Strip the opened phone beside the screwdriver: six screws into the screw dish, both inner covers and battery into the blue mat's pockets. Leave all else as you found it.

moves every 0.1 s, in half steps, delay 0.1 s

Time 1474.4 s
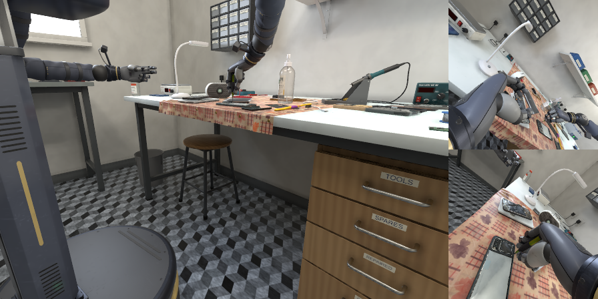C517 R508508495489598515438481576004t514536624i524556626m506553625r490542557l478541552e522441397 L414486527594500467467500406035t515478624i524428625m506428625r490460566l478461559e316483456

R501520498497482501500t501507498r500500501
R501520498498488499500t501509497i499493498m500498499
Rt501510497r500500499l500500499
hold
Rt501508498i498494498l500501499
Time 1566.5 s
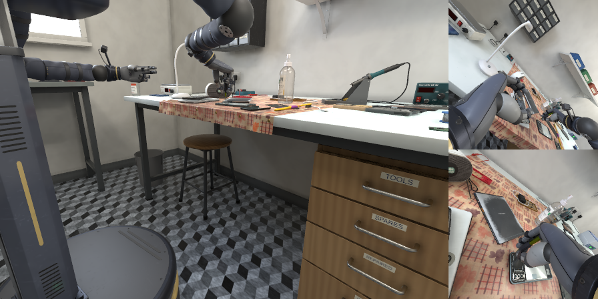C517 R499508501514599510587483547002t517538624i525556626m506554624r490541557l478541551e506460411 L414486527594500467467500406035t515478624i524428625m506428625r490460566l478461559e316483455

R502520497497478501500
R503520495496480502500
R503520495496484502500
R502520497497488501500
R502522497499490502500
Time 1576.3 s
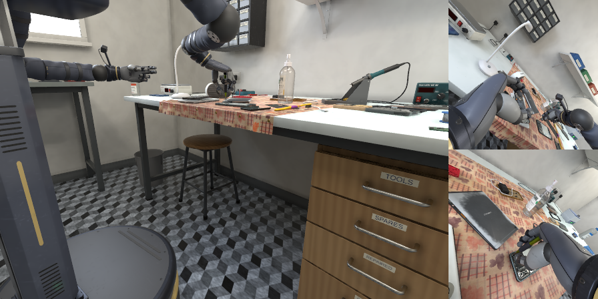C517 R499508501517598505598482513014t515531624i524560626m507561625r490540566l479539560e498462420 L414486527594500467467500406035t515478624i524428625m506428625r490460566l478461559e316483455

Rt500504500i500498500m500496500
Rt500502499i500497499m500499499
Rt500505498i499495498m500497498l500500499
Rt501512496i499492497m499494497r500500497l500500498
Rt502518494i498489496m499491496l500500497
R499520497497496501500t502518494i498489496r500500497
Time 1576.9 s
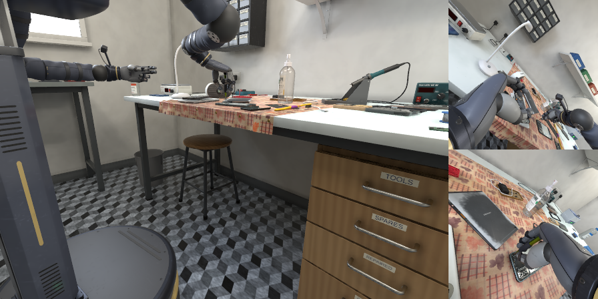C517 R500508501517598505598482513004t515536623i524557626m506555624r491540564l479539558e498462420 L414486527594500467467500406035t515478624i524428625m506428625r490460566l478461559e316483455

R500520496497492501500r500500497l501501497
R502520497498488503500i497488496m500493497
R502520497498484503500r500500497l501501498
R502520497497478501500r500500497l500500498
R502522497497474501500
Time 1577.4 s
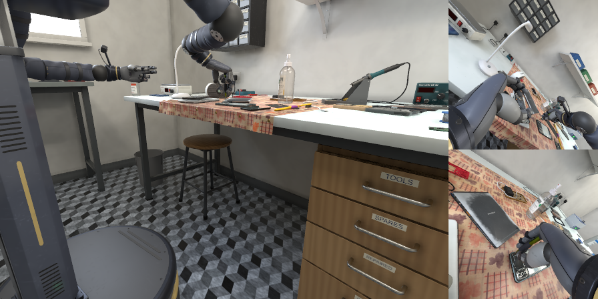C517 R500508501517598507596482523003t516537624i524556626m506554624r491540560l479540554e500462418 L414486527594500467467500406035t515478624i524428625m506428625r490460566l478461559e316483455

R502520497498472503500t501514495i498490496m499495498r499501498l500500498
R500520496498468503500t501513495i498491496r499501498l500501498
R500522496497464501500t501512496i498491497m500496498e529488466
R503522495497462501500t501511496i498492497r500501499l500501499
R503520495496460502500t501512496i498491497r500502499
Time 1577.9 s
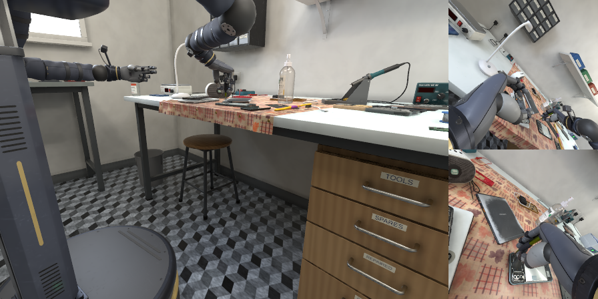C517 R500508501515598511584482551003t515537624i524556626m506554624r490541557l479541552e507459411 L414486527594500467467500406035t515478624i524428625m506428625r490460566l478461559e316483455

R502522497498460503500
R502522497499460502500t501511496
R502520494497460501500
R502522497497460501500
R502522497496460502500e522478474
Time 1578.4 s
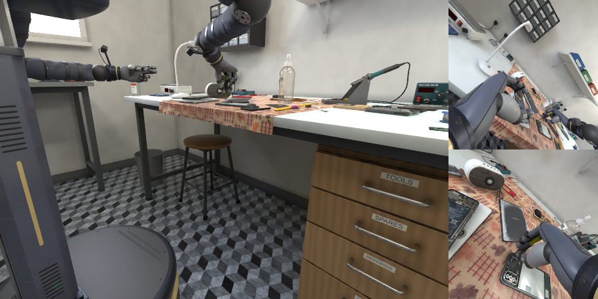C517 R500508500510598516560482578003t516537624i525556626m506554624r490542556l478542551e514455401 L414486527594500467467500406035t515478624i524428625m506428625r490460566l478461559e316483455

R502520494496460502500e522474476
R502522497498460503500e519476479
R502522497498460503500t501513495m499495497r500501499e518474483
R503522495497460501500
R502522497497460501500
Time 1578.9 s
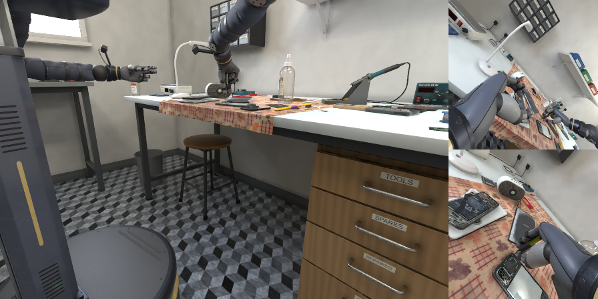C517 R500508500503598518527482595003t515537623i524556626m506554624r490543556l478542551e520447396 L414486527594500467467500406035t515478624i524428625m506428625r490460566l478461559e316483456

R502522497496460502500t502515495i497490496m500495498
R503522495496460502500t502516494i497489495m500494497
R502522497496460502500t502517494m500493497
R502522497497464501500
R502522497497476501500e503446535
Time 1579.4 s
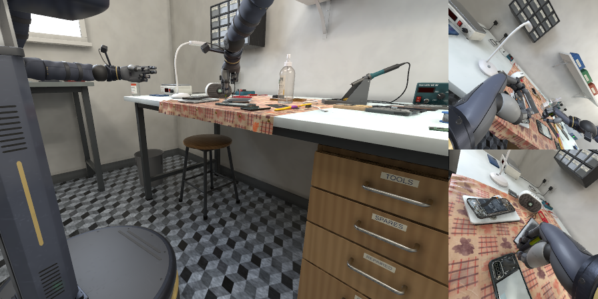C517 R500508500497598517490482598002t515537623i524556625m505553624r490543556l478542551e524434398 L414486527594500467467500406035t515478624i524428625m506428625r490460566l478461559e316483456

R500522496496482502500e499450538
R503522495497484501500e496464536
R503522495496486500500e496488517
R502522497496480500500e496530495
R502522497497470501500t501515494i498489496m500494497e494572477
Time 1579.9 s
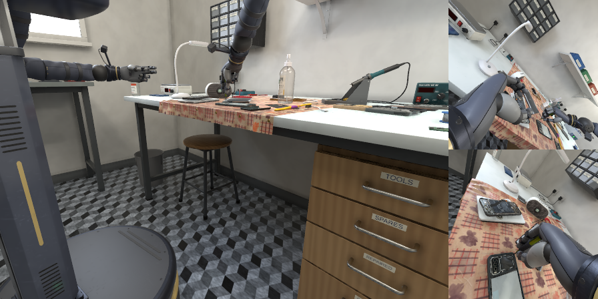C517 R501508500494598516473483595002t515537624i524556626m506553624r490543556l478542551e525422405 L414486527594500467467500406035t515478624i524428625m506428625r490460566l478461559e316483455

R503522495497464501500e488578478
R502522497497464501500t501515495i497490497
R501522498497464501500t501514495m500496498
R499520497499468502500t501513496i497490497
R501520498499472502500t501511497i498491497m500497499
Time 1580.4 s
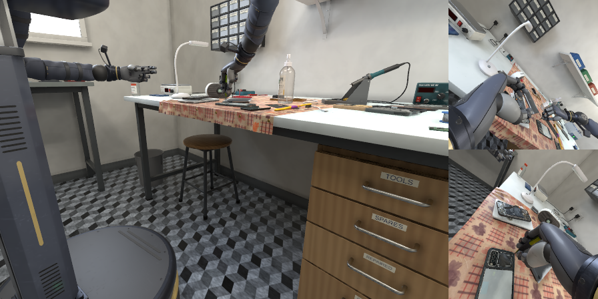C517 R501508501489598514445483582001t515538623i524556626m506552624r490543556l478542551e522436402 L414486527594500467467500406035t515478624i524428625m506428625r490460566l478461559e316483455

R501522498498476499500t501509497i498492497m500498499
R499522497498480499500t501507497i498494497m500499499
R499520497497484501500t501505498i498494498m501500500
R501520498497488501500r500500501
Rt501509498i498493498m500498500
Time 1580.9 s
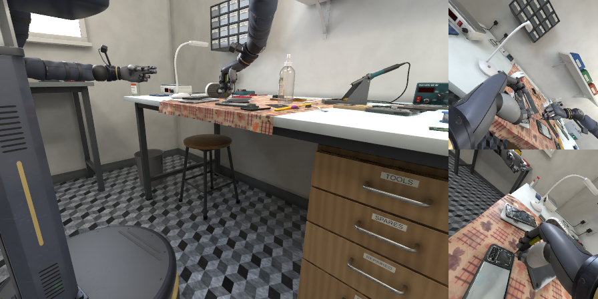C517 R501508501486598512431482570003t515537624i524556626m506553624r490543556l478542551e520440406 L414486527594500467467500406035t515478624i524428625m506428625r490460566l478461559e316483455

Rt501513496i498491497m500496498
Rt501512496
Rt501509497i498493497m500498498r499500499
Rt501507498i498494498m500499499
Rt501506498
Rt501504499i499496499m500499500
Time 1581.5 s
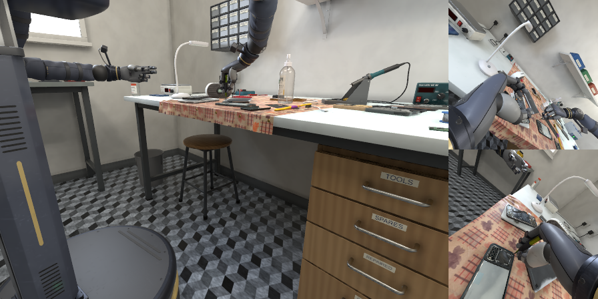C517 R501508501486598512430482569002t515537624i525556626m506553624r490543556l478542551e519440407 L414486527594500467467500406035t515478624i524428625m506428625r490460566l478461559e316483455

Rt500501500i500499500
Rt500499500i500501500m500501500
Rt500498500i500502500m500503500
Rt500497500i500504500m500504500
Rt500494500i500508499m500508500r501500502l500499501
Rt500492500i499508499m500512501r500500504l500499504
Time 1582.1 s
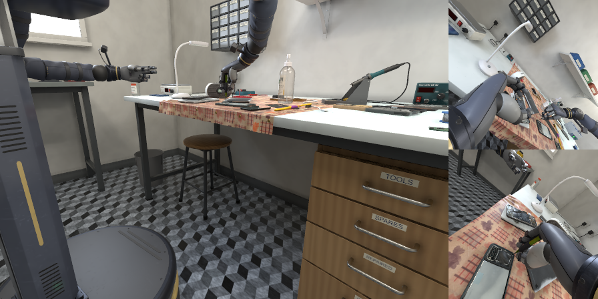C517 R501508501486598512430482569008t515534624i525559626m506555624r489543556l478542551e519440407 L414486527594500467467500406035t515478624i524428625m506428625r490460566l478461559e316483455

Rt500495500i499505499r500499503l500499503
Rm500505501r500498506l501499506
Rr500499504l501499504
R500522496498506499500m500499500r500501503l501499504
R499522494498524499500r500500502
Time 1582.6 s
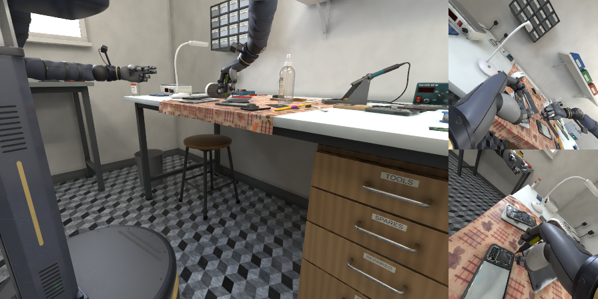C517 R501508501486598512430482569023t515528624i524566625m506567625r490541563l479540557e519440407 L414486527594500467467500406035t515478624i524428625m506428625r490460566l478461559e316483455

R499522494496538500500e516486472
R499522494496542500500e516474475
R499522494498544499500r500499501
R499522494498542499500
R499522494497536501500r500499501
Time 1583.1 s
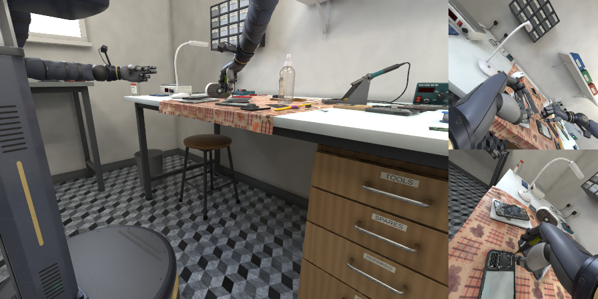C517 R501508501491598515456482588023t515528624i524566625m506566625r490541565l479539559e524434401 L414486527594500467467500406035t515478624i524428625m506428625r490460566l478461559e316483455

R499522494497526501500r500500501
R497522493497518501500e499462523
R495522492496514502500e498498506
R499522494497514501500e499526490
R500522496497516501500e499544480
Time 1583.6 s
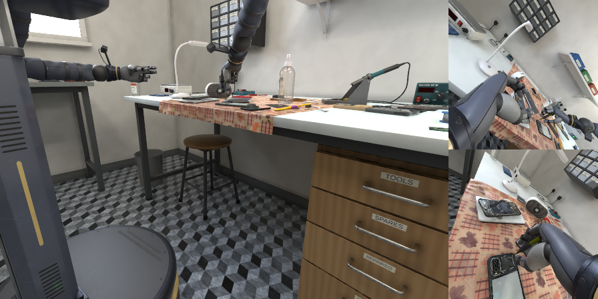C517 R500508500494598517478482596023t515528624i524566625m506566625r490540566l479539559e525422405 L414486528594500467467500406035t515478624i524428625m506428625r490460566l478461559e316483455

R502522497497518501500e497550475
R502522497497516501500e495548478
R503522495497516501500
R500522496497516501500
R500522496497518498500
